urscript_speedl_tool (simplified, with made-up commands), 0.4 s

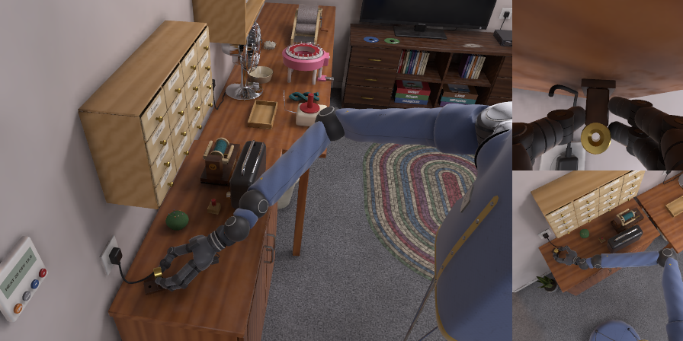R -275 1026 756, -84 46 -29, 33 -1 -94, 23, tips 0 -24 176, 15 21 178, -15 23 178. Camera 1074, 0 63 77, 100 0 0

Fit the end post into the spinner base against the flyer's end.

speedl(in_tool([-0.014, -0.001, -0.005, 0.00, 0.00, 0.00]), a=5)
rq_move(245)
set_thumb([0.000, 0.022, -0.011])
set_index([0.000, -0.019, -0.007])
set_middle([0.000, -0.017, -0.007])
